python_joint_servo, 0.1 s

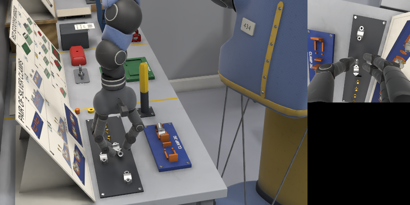R joints 132 8 -136 108 -40 28 -155, 709 24 62, 0 2 -100, 95 -31 -1, 23, tips 0 -23 177, 15 22 178, -15 22 178. Torso joints 516. Base. Camera 1287 977 813, -52 -70 -49, -80 60 -2
arm.servo_j([2.303, 0.131, -2.378, 1.892, -0.702, 0.497, -2.710])
arm.gripper.move(0.023)
arm.move_thumb(0.000, -0.023, 0.177)
arm.move_index(0.015, 0.022, 0.178)
arm.move_middle(-0.015, 0.022, 0.178)
torso.move(0.516)
base.move(0.000, 0.000, 0.000)

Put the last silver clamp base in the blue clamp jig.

arm.servo_j([2.319, 0.154, -2.385, 1.933, -0.708, 0.482, -2.740])
arm.move_thumb(0.000, -0.024, 0.177)
